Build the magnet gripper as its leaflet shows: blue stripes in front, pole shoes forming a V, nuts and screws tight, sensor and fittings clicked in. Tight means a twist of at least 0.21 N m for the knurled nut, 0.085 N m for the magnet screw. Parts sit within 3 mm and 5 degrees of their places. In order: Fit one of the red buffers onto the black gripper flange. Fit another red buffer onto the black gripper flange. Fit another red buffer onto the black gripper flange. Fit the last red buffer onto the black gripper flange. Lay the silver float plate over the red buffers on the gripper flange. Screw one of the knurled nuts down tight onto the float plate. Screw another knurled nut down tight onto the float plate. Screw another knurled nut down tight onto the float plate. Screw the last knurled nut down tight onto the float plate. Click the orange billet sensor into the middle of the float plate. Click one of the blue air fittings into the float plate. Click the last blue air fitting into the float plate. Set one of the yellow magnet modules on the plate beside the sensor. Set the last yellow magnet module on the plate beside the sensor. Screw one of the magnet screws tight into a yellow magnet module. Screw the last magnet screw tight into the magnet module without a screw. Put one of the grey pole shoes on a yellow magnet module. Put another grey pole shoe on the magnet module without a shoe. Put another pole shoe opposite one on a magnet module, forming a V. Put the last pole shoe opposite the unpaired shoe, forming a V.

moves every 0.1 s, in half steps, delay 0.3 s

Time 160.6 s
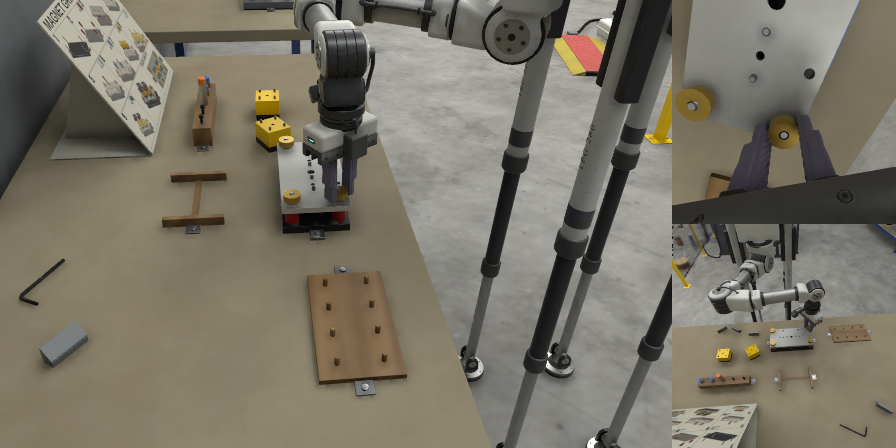C536 R501639462500600500584500555025e493586552

R500500500501614498500
R500500500501614498500e500494500
R500500500500614500500
R500500500500614500500
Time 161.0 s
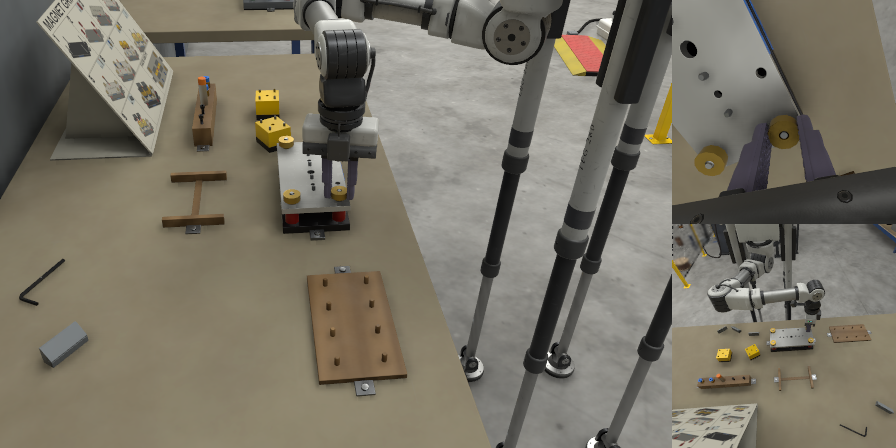C536 R501639462500600500598500479025e493584552

R500500500500614500500
R500502500500614500500
R500502500500614500500
R500502500500614500500e502490501
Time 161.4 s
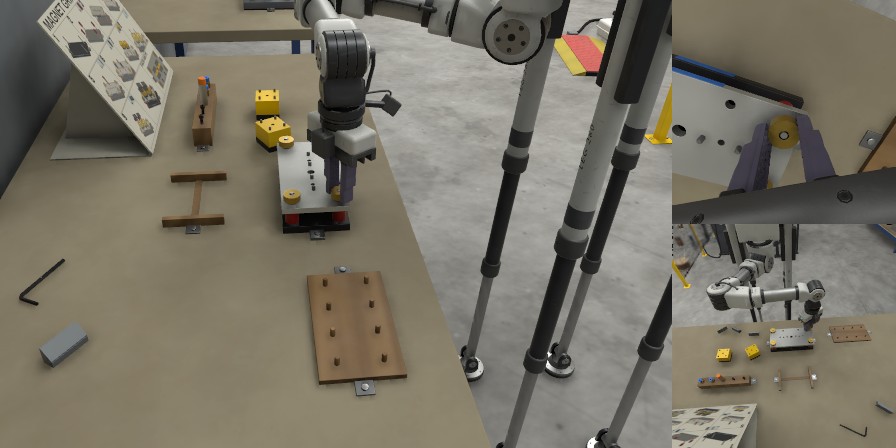C536 R501639462500600500554500416025e494581551

R500502500500614500500
R500502500500614500500
R500502500500614500500
R500502500500606500510
